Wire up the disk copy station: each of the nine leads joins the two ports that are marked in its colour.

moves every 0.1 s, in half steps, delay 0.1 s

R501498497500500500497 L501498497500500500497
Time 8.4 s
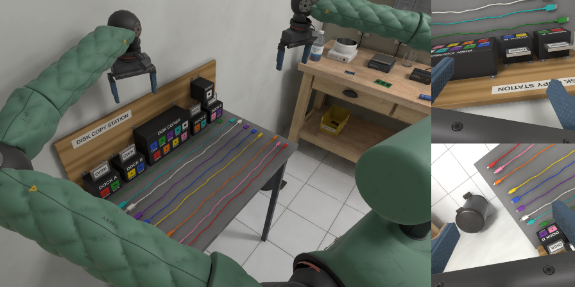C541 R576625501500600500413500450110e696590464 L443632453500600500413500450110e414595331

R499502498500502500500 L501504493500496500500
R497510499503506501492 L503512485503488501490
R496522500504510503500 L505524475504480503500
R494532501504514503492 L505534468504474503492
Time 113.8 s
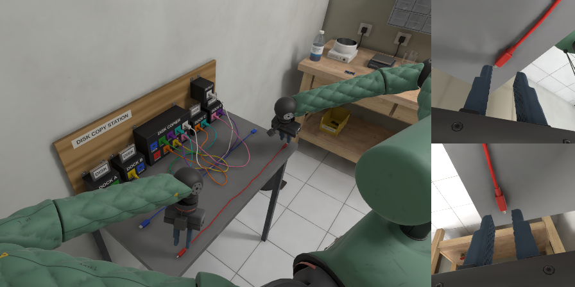C541 R586711499522594527422500563022e693616474 L483711370491594466597500474027e402621305

hold
R502502499 L501500497500506500500
R502508499 L501502497500512500497
R501514497 L501508497500518500500
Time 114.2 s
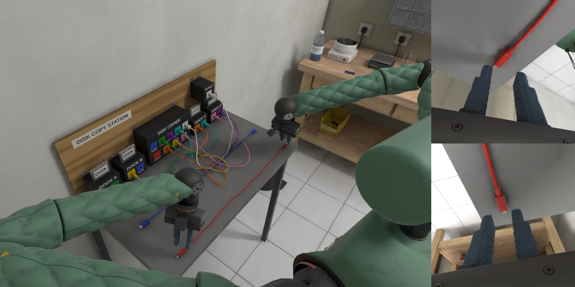C541 R587712499522594527422500563022e693617475 L483712370490594467595500470027e402621306

R501518497 L501512497500524500500
R502520499 L499512498501528502500
R502518499498502501500 L499512498501530502497
R501514497 L501512497502530499500e503500519
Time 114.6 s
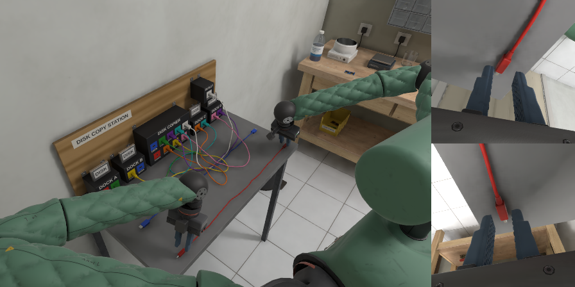C541 R587716499522594526422500563022e693619475 L483715370484594469589500454021e402622308

R501510497500500500500 L501512497502526499500
R501508497 L499512498500522500500
R502506499 L501514497500514500500
R502506499 L501516497500508500500
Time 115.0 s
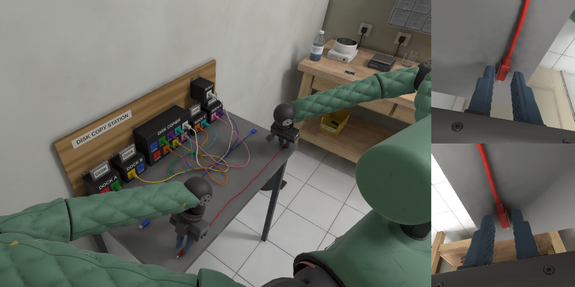C541 R587719499522594526423501563022e692620476 L483718370479594473579500439021e403622311

R501508497 L501516497
L499510498
hold
hold
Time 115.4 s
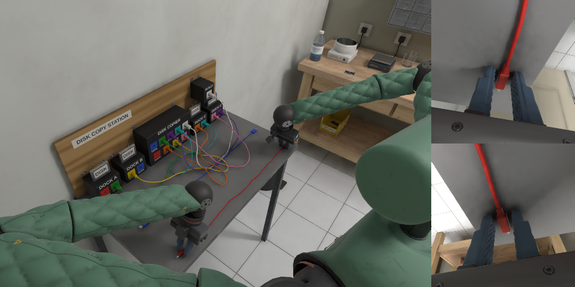C541 R587721499522594526423500563022e692621476 L483721370478594473578500437021e402624312

R501498497500500500478 L502498499500500500479
hold
hold
hold
hold
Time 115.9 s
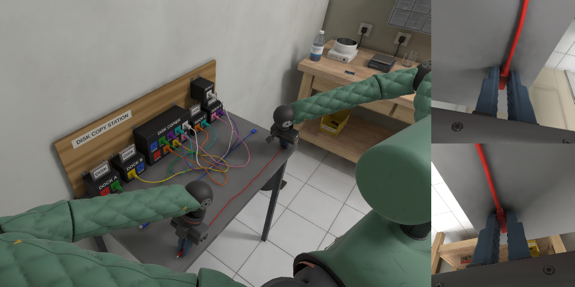C541 R587721499522594526423500563010e692621476 L483721370478594473578500437010e402624312

hold
R500494500 L501496497
R499480498500498500500 L499486498
R497464499500494500500 L496474500
R488458502501482502500 L483466511500508500500
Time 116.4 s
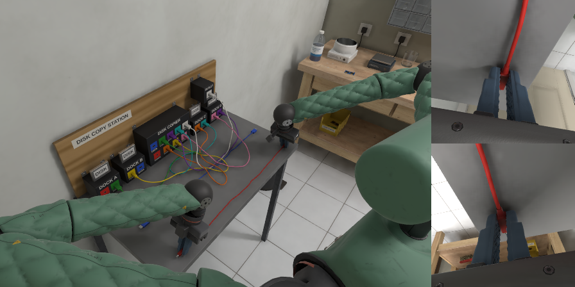C541 R587718499521594526422501562010e692620476 L483719370478594473578500437010e402623312

R480460504500472500500e489480501 L469464523500516500500
R476466506502466499500e486480503 L454466533500522500500e504478486
R473470505502464499500 L445470541500526500500e500480484
R472470503500464500500 L443472542501526502500e502488487
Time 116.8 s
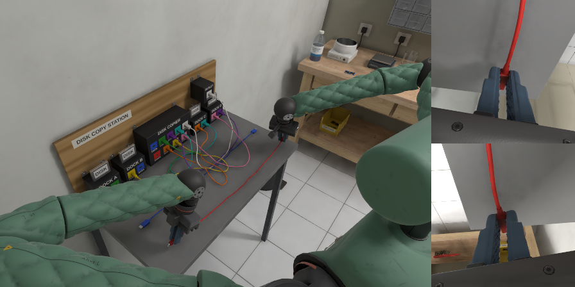C541 R581710500514594531409500541010e692616475 L473711378475594477567499426010e403618306

R469468501500464500500 L445474541501528502500e501490488
R463470495500464500500 L450478538500528500500e499492489
R452468487501462502500 L454480533500528500500e501492493
R437470470501464502500 L459486529501528502500
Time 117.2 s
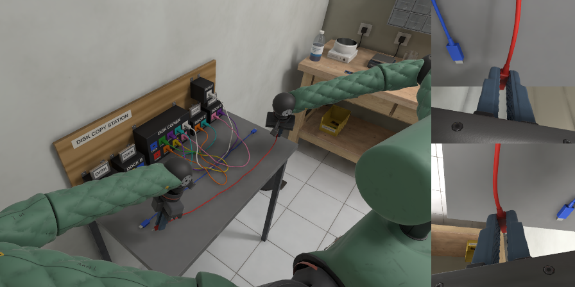C541 R574705500506594533402500518010e691613475 L463707385471594482552499415010e403616303

R423472457500466500500 L461488525501528502500
R412474450500468500500e424476523 L461490525500528500500
R409474444500468500500 L465492523502528499500
R411474443500470500500 L468492521502528499500
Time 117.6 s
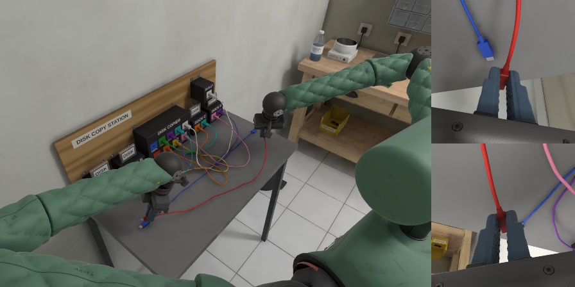C541 R557699491498594534400500492010e680609478 L454705391468594488533499406010e403616300

R411476443498470501500e414486517 L469494519501528502500
R409478449498470501500e410484514 L474494519501528502500
R405480453500472500500e406490514 L475496518500528500500
R401486460501474502500e400496512 L474496519500528500500
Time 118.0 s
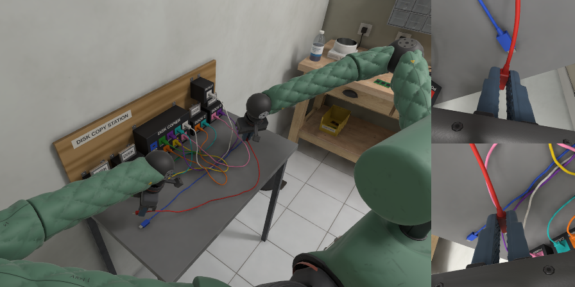C541 R537695479490594532405501470010e663604480 L448705396466594496512500401010e402616296

R400492465499476503500e401502510 L474496519500528500500
R400494470498478501500e399506506 L475496518500528500500
R399496472500480500500e398508504 L476496519503528501500
R400494474501480502500e401510501 L475496518503526501500
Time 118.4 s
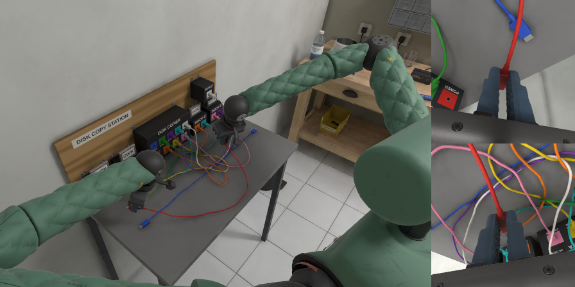C541 R514694471485594530411501454010e642602482 L441705400466594503491500400010e402617292

R399494472501478502500e401510496 L475496518500528500500
R402496473501478502500 L477498517500528500500
R399496472501478502500 L476498519501528502500
R397496473501478502500 L473500521501528502500
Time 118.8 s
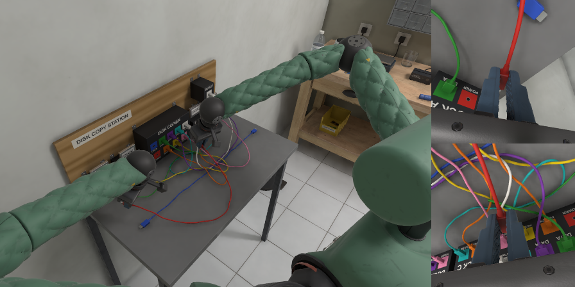C541 R491693466480594527420501440010e622603481 L435705404468594510470500405010e402618288

R397496473499480503500 L470504520500528500500
R405514478498480501500e406532485 L470508520500528500500e499504503
R412534488500478500500e410542484 L468514524500526500500
R436558503501482502500e432554491 L468520526500524500500
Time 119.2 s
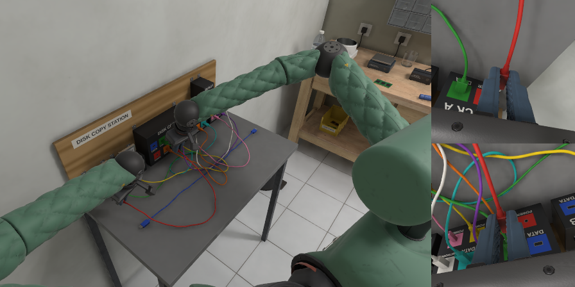C541 R469696461476594523431500428010e603607478 L428707409470594517450500413010e402619286

R465576514501488502500 L470524525500522500500e496526514
R483566516 L476520519501518502500e495530507
R492544511501498502500 L483514511503510501500e497528506
R497520504 L492504506e498516508
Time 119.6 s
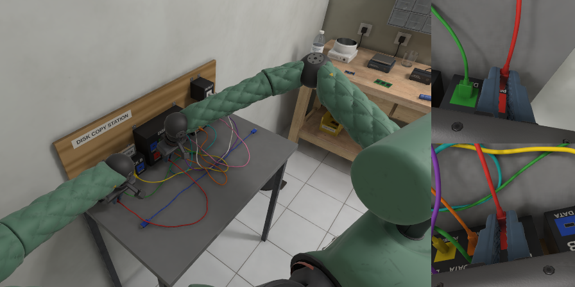C541 R460710463474594521436500423010e593616477 L421713414473594521438500421010e401623286

R502502499 L500498500500502500500e500510516
Le500506516
hold
L503498501
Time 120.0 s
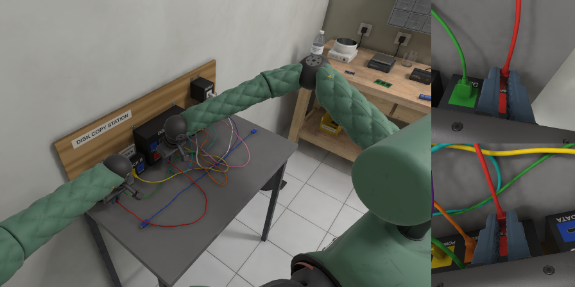C541 R460712463474594522437500423010e592618477 L420713414474594522437500422010e401625286

hold
R504498500
L505496502
hold
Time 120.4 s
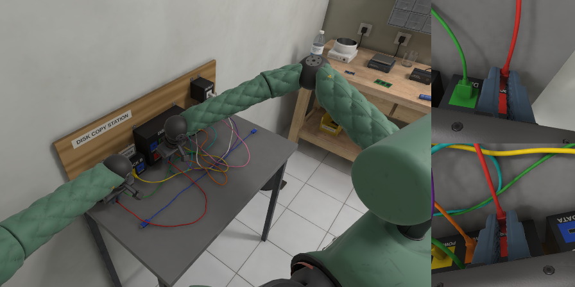C541 R460712464474594522437500423010e592618477 L420713415474594522437500422010e401625286

hold
hold
R492496506 L491496505
R483496516 L480496513
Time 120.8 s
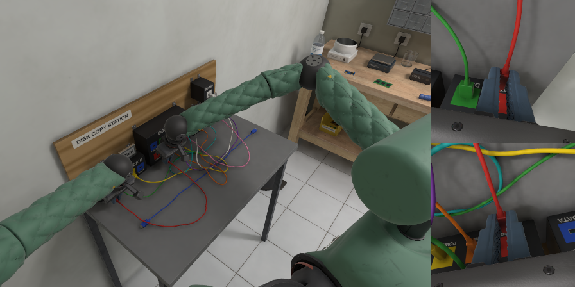C541 R460712464474594522437500423010e592618477 L421713415474594522437500422010e401625286

R478498518 L477498517
R482498517 L481498515
R487496514501498502500 L486496512
R490494510 L489494508
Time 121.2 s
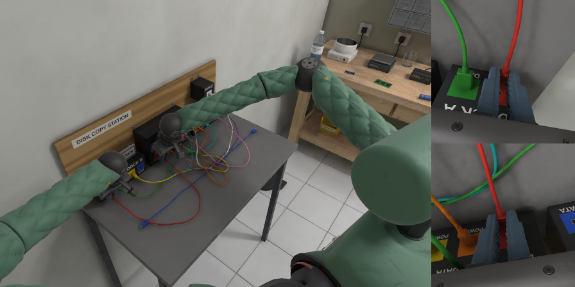C541 R455713468474594522437500422010e589620476 L415714419474594522437500422010e401625288

R490494507501500502500 L490496507501500502500
R488498511 L487498509
R486498512 L483498511502498504500
R485498515502500504500 L480498513
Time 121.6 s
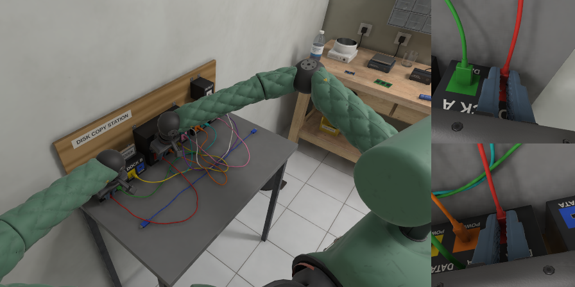C541 R453712469474594521437500422010e587621475 L414713419474594521437500422010e401625289

L482498512505500504500
R491498509
R491498509
hold
